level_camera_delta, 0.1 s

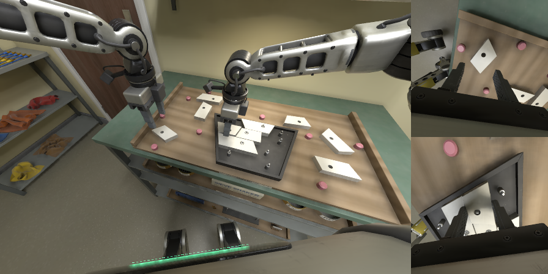R 81 360 335, 0 100 0, 30 0 95, 48. L -155 300 323, 0 100 0, 24 0 97, 56. Base. Head -7 51. Camera 1214, 0 78 63, 100 0 0

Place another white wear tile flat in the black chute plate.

R500500500500500500515 L500500500 B500500500 E500499
